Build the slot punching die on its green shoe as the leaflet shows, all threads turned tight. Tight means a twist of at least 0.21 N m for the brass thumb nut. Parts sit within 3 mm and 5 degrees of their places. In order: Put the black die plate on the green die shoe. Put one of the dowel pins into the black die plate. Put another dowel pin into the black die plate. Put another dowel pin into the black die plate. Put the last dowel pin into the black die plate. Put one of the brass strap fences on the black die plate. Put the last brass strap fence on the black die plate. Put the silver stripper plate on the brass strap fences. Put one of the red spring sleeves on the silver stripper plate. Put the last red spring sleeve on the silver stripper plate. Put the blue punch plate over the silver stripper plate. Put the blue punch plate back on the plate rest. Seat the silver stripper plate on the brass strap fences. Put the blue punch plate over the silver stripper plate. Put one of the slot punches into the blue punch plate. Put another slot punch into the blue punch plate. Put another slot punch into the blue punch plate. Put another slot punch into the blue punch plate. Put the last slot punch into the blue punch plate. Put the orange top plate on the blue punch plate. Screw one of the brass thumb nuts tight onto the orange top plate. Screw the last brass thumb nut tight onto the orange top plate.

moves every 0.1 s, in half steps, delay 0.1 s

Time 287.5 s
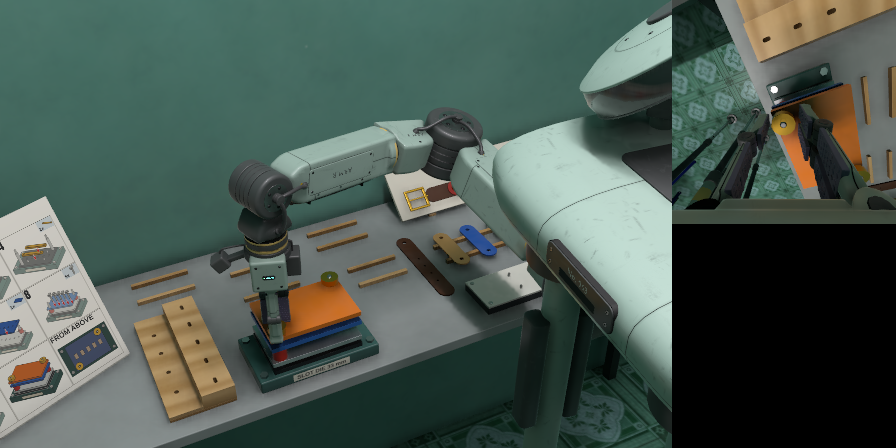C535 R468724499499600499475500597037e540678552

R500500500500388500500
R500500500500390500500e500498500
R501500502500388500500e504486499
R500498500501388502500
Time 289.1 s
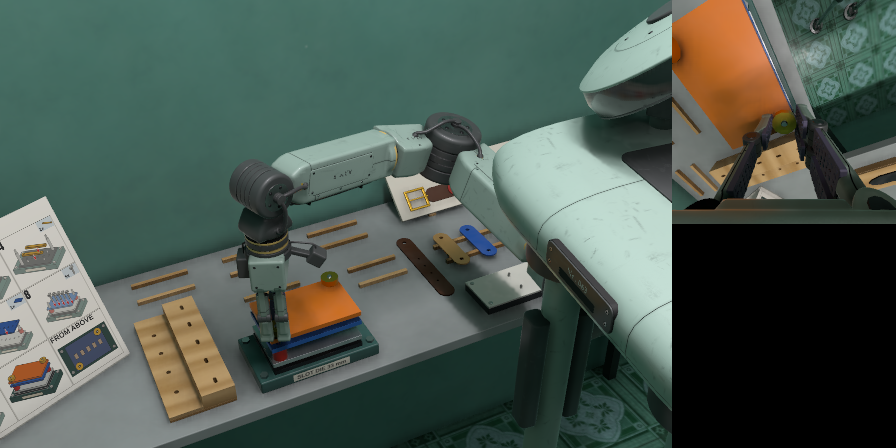C535 R467724499499600499492499400028e540680552

R501500502499562498500
R500500500502524499500
hold
hold
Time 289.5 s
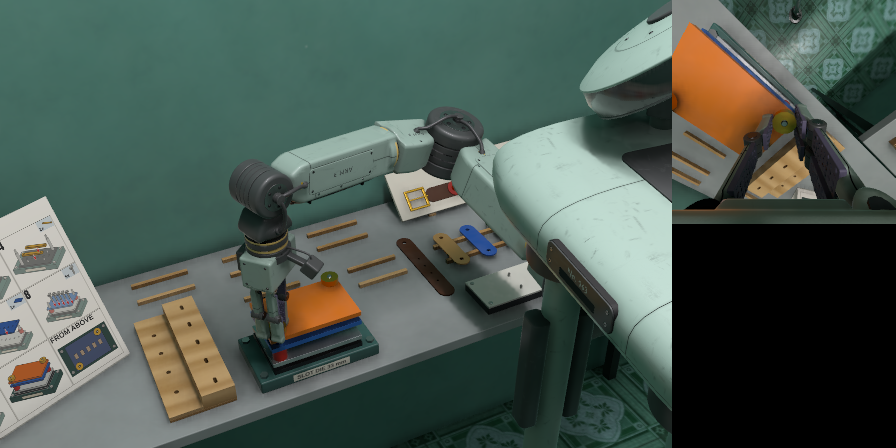C535 R467724499500600499458499409027e540678552

R501500502500546500500
R503500501500590500500
R502500499500608500500
R500500500499610498500
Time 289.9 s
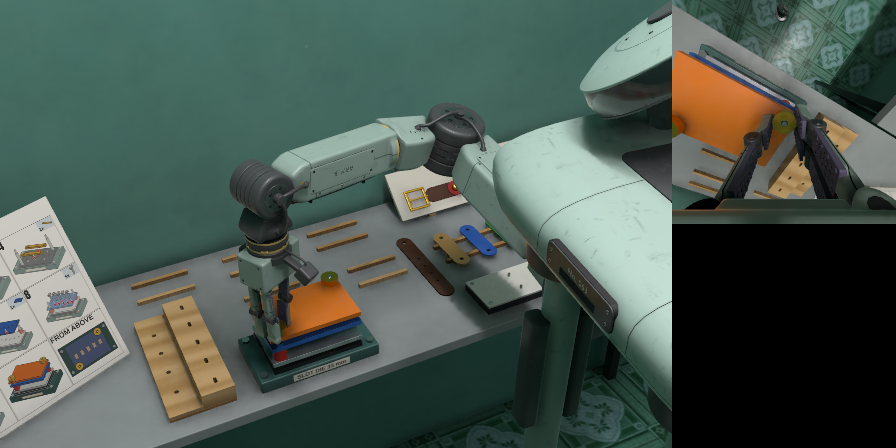C535 R468724500499600500425499434027e542674551

R500500500499608498500
R500500500500608500500
R500500500500608500500
R499500498499608498500e504476492
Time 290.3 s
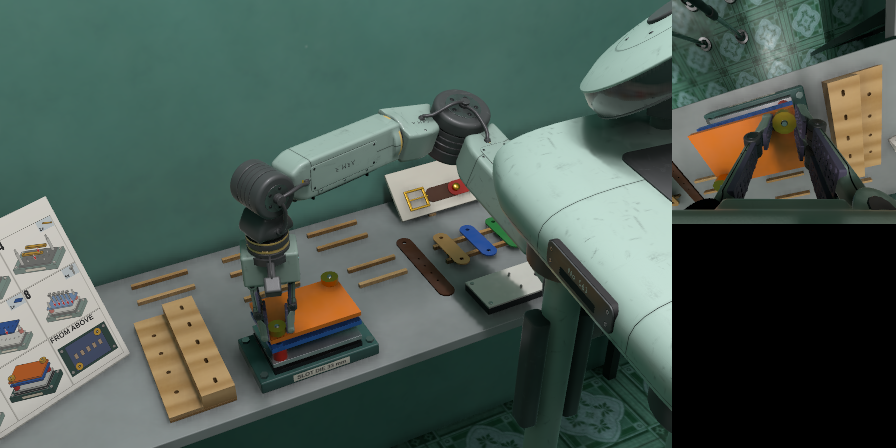C535 R468724500499600499400499509027e543668550

R497500499499612498500e499498498
R497500499499610498500
R498500501500610500500e498502501
R498500501500610500500e499506503
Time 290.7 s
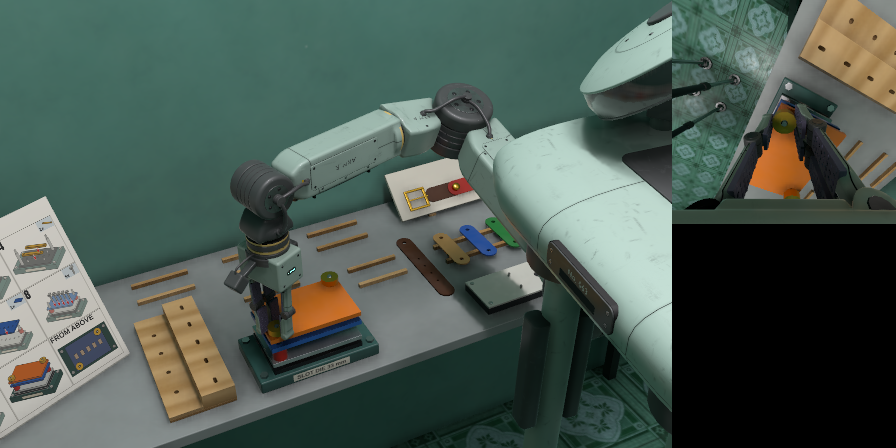C535 R468725499500600500438500579027e543666550

R496500501500610500500
R496500501500612500500e498504501
R496500501500610500500
R496500501500610500500e501494497
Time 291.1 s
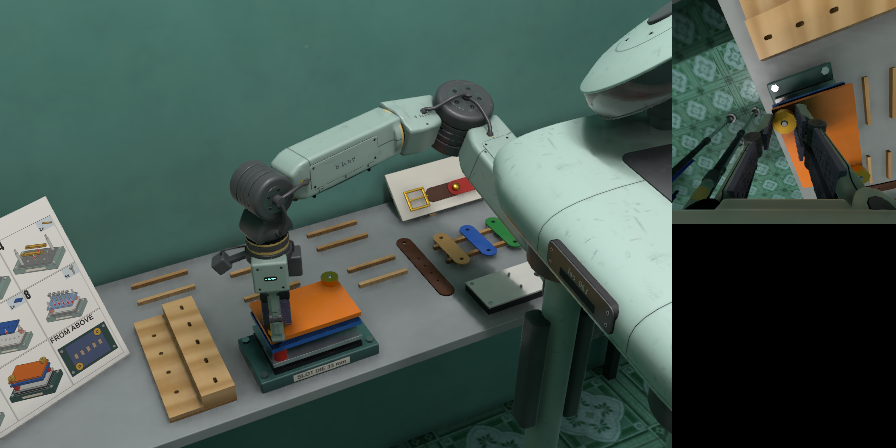C535 R468725499500600500514500599027e543666550

R497500503500610500500e501506502
R497500503500614500500
R497500503500612500500e499506503
R497500503500606500500e499506503
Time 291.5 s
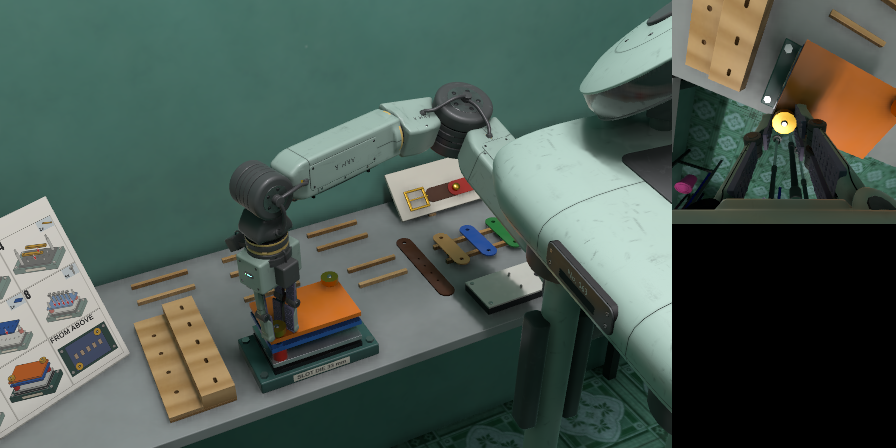C535 R468725499500600499581501558027e543666550

R499500503500590500500
R501500502502574499500e503488497
R500500500502556499500e494512502
R499500498500546500500e493520504
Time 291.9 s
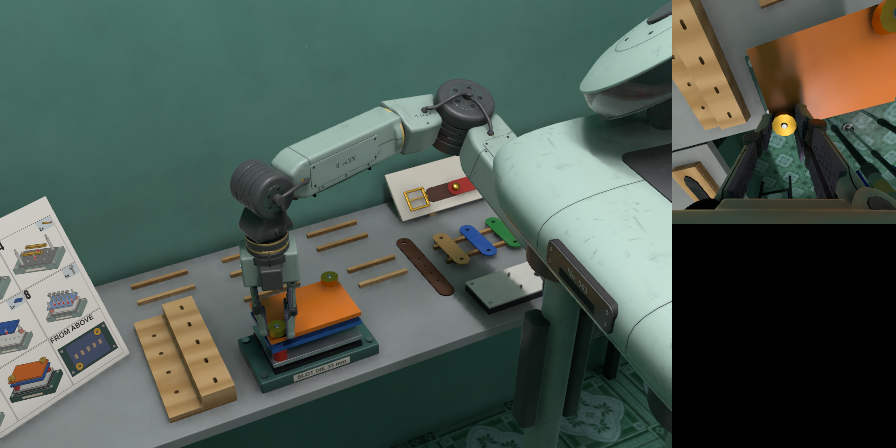C535 R468725500500600500600500501027e543666550

R497500499498540501500
R497500499498534501500
R497500499498528501500
R497500499500524500500
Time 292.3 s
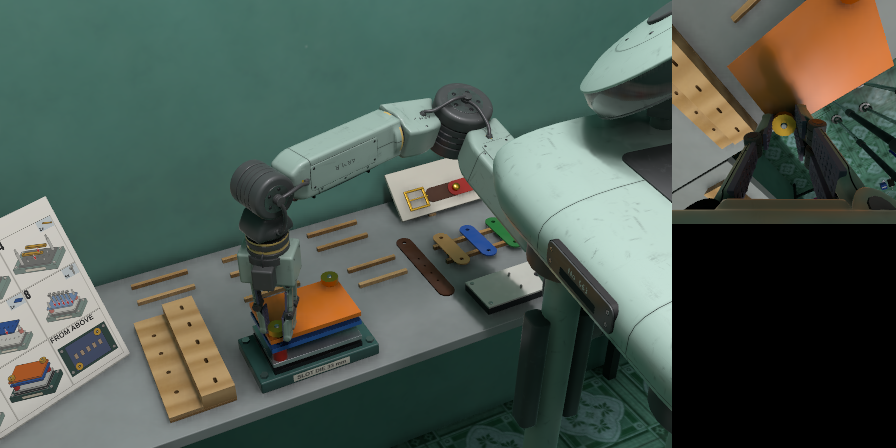C535 R468725500500600500597500476027e543666550

R497500499500520500500
R497500499498516501500
R497500499498510501500
hold
